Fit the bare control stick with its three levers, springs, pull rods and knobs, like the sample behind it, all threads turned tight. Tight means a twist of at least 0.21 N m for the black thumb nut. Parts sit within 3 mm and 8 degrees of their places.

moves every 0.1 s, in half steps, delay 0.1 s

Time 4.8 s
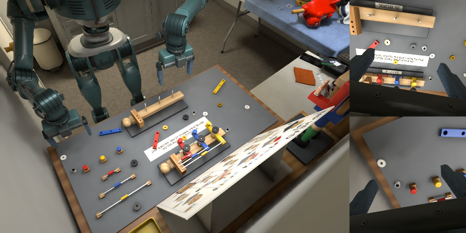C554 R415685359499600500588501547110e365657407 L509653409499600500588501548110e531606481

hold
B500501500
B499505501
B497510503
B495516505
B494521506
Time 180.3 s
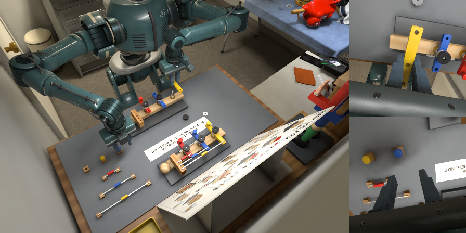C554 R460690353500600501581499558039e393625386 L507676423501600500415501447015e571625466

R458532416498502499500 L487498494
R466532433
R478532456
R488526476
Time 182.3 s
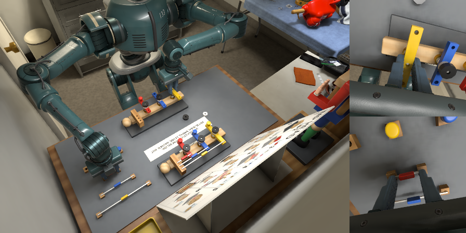C554 R450705335500600500583500555039e396632384 L507688423500600500418500442015e570631464

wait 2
R500502500500500500461 L499502502
L500496500
L500498500
L500502500
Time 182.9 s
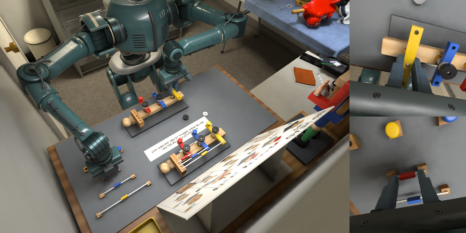C554 R450705334500600500583500555030e396632384 L507688423500600500418500442015e570631464

L500508500
L500508500
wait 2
L500502500
L500496500
L500498500
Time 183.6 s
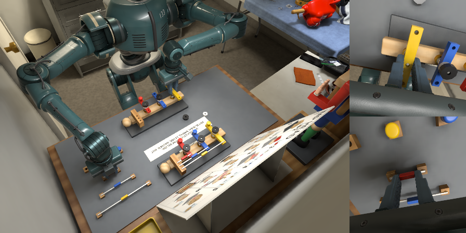C554 R450705335500600500583500555025e396632384 L507688423500600500418500442015e570631464

L499504498
L501508498
L500508500
hold
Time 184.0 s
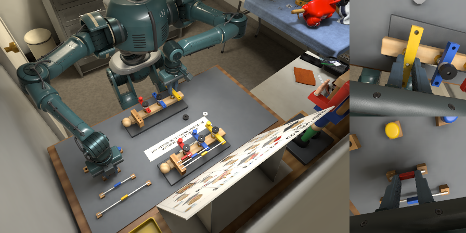C554 R450705335500600500583500555025e396632384 L507688423500600500418500442015e570631464

hold
hold
L500510500
L500520500
L500520500
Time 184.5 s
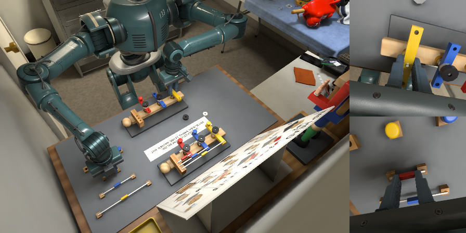C554 R450705335500600500583500555025e396632384 L507690423500600500418500442015e570632464

L500514500
hold
hold
L500502500500500500520
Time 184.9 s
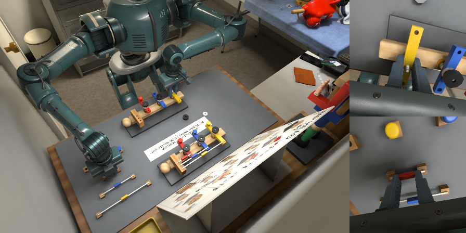C554 R450705335500600500583500555025e396632384 L507693423500600500418500442015e570633464

hold
hold
hold
hold
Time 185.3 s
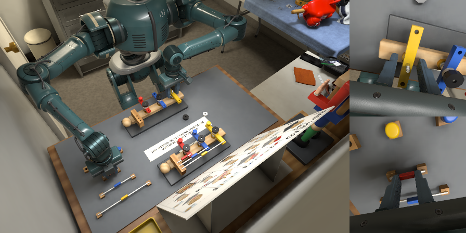C554 R450705335500600500583500555025e396632384 L507693423500600500418500442035e570634464

hold
R500498500 L501496498
R500480500 L501480498
R501458504 L502458499500502500500
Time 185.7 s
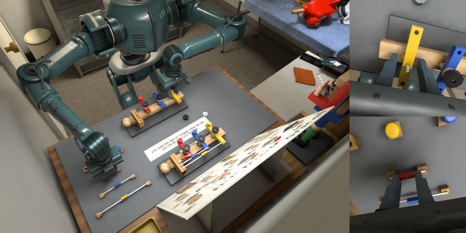C554 R450705335500600500583500555025e396632384 L507692423500600500418500442035e570633464

R512440524e489474509 L511440497500520500500
R523434549e486468512 L524438490502546501500
R533442570 L541458483502574501500
R541454587 L552482478500594500500
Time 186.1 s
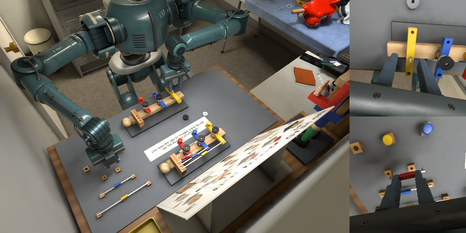C554 R452694340500600500583500555025e393627385 L509682422500600500410500456035e571629465

R545462595502498501500 L556498479500604500500
R545464595 L554506481501606498500
R547464595e510478501 L548516481501608498500
R546466597e516470501 L543526482500608500500
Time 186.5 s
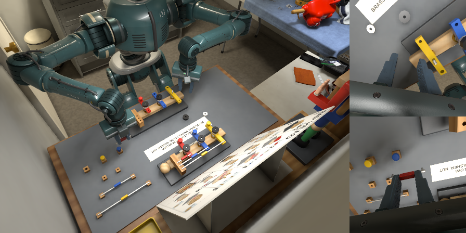C554 R463684361500600500583500556025e392624387 L522680417500600500407500536035e576631469

R546466597 L540530485502608501500
R546470597 L538532484500608500500
R545478593 L536534484500608500500
R540490583 L538534484500606500500
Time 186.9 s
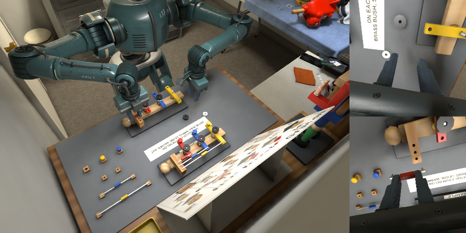C554 R472677382500600499583500556025e397618387 L531687414500600500460500592035e578637471

R526510558e530482497 L540534485500608500500
R514526529 L538536484500608500500
R505520510 L538540484500608500500
R501508502 L538544484500602500500
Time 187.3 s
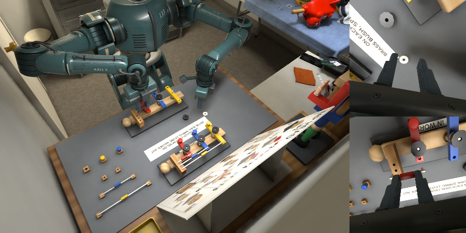C554 R477679393500600500583500556025e403614386 L539694410500600500537500593035e580641473

L533542489500586500500
L521538492500564500500
L510522495501536498500
L502508499
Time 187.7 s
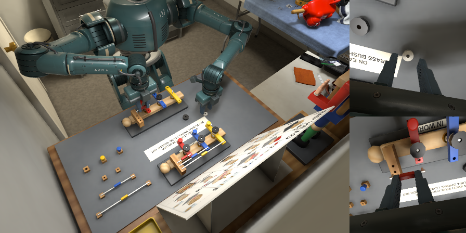C554 R478680393500600500583500556025e403615386 L545703408500600500581500559035e581646475

hold
hold
R500502500 L500502500
R498504501500498500500 L500506500
R497508503 L500512500
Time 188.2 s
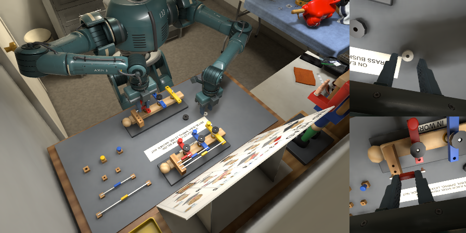C554 R477680393500600500583500556025e403615386 L545703408500600500582499557035e581646474

R497508503 L500512500
R497508503 L498512499
R496508505 L500510500
R498510506 L500510500
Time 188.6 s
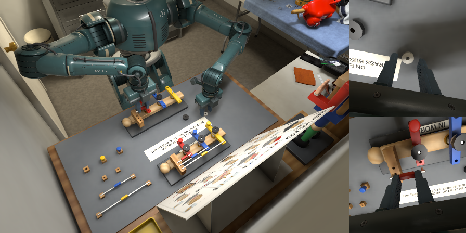C554 R477681393500600500582500557025e403615385 L545705408500600500582499557035e581647474

R499510504500498500500 L500512500
R499510502 L500512500
R498510501 L500508500
R500512500 L500506500
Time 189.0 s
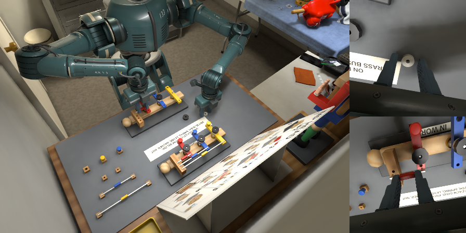C554 R476683394500600500582500557025e403616385 L545708408501600500582499557035e581648474

R500512500 L500506500
R500512500 L500506500
R500510500
R500512500
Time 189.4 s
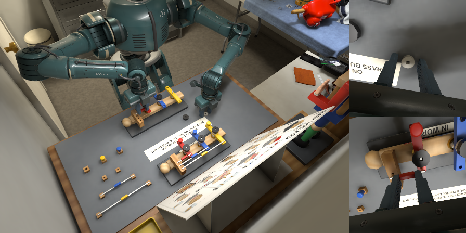C554 R476686394500600500582500557025e403617385 L545709408500600500582499557035e581649474

R500512500
R500512500 L500504500500500500500
R500510500
hold
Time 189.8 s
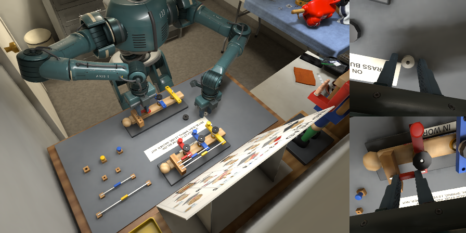C554 R476688394500600500582500557025e403618384 L545709408500600500582500557035e581649475

hold
R500500500500500500514 L500504500500500500465
hold
hold
